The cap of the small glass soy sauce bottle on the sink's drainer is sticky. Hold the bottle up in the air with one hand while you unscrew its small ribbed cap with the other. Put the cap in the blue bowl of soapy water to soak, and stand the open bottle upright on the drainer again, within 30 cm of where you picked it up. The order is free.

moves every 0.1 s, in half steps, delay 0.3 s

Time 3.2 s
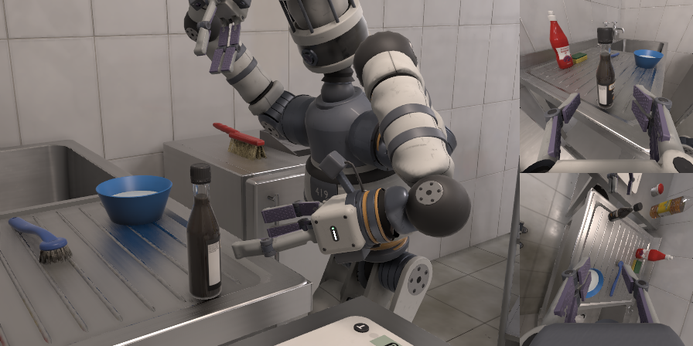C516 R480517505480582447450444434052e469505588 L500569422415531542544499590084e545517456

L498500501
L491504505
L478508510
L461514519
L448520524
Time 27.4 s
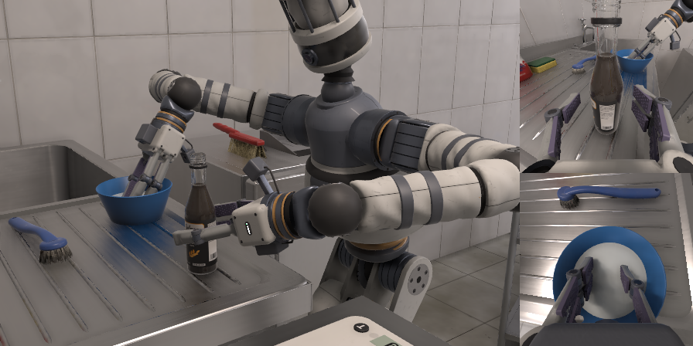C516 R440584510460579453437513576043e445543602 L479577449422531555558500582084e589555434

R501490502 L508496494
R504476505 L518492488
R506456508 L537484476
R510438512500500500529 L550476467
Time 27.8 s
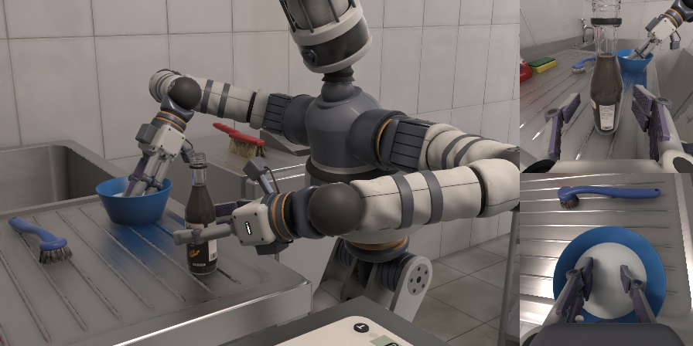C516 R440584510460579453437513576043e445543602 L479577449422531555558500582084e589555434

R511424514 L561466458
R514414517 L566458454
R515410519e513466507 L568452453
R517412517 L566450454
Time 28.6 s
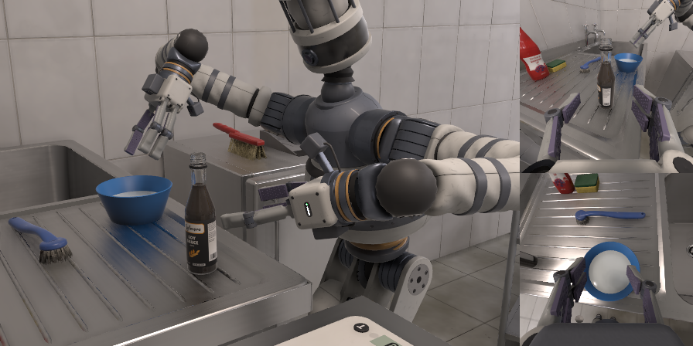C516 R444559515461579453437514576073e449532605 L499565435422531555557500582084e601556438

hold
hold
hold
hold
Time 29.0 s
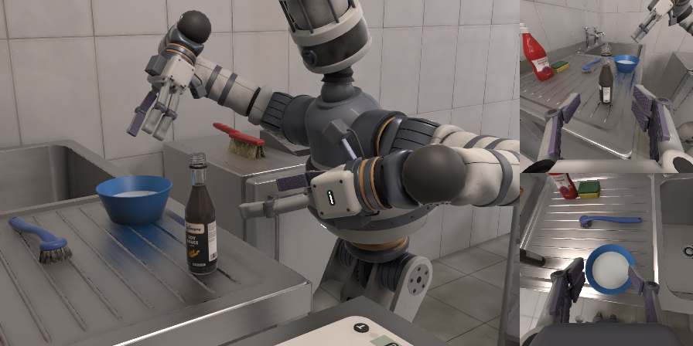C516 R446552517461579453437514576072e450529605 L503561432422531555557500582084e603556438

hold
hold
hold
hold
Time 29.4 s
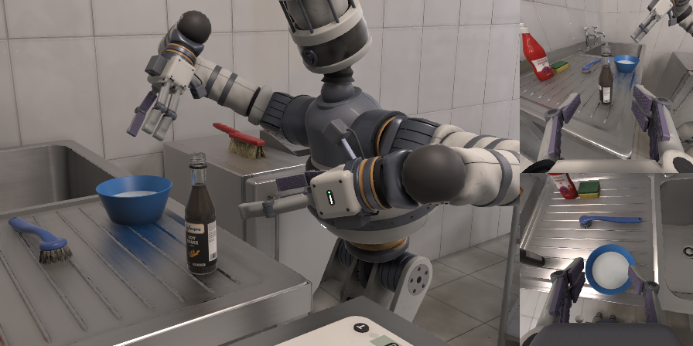C516 R446552517460579453437513576072e450529605 L503561432422531555558500582084e602556438

hold
hold
hold
hold
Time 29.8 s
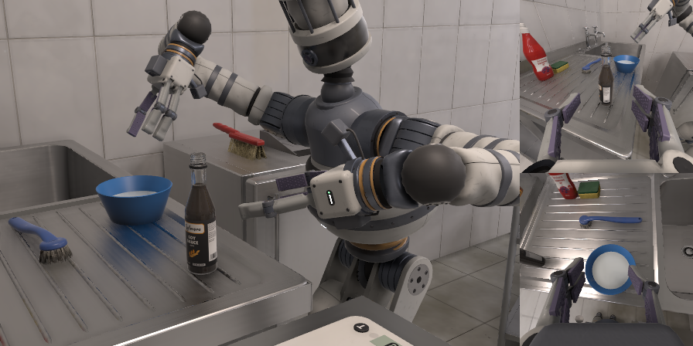C516 R446552517460579453437513576072e450529605 L503561432422531555558500582084e602556438

hold
hold
hold
hold
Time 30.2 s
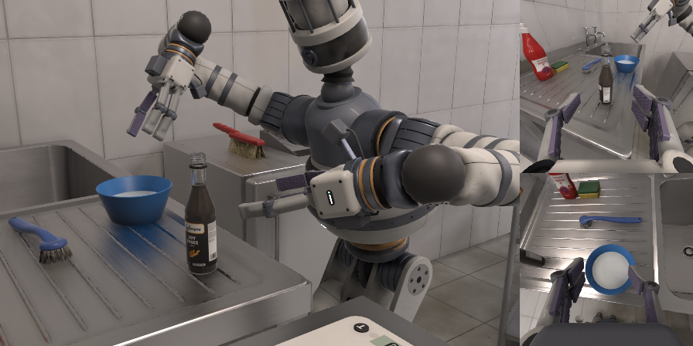C516 R446552517460579453437513576072e450529605 L503561432422531555558500582084e602556438

done
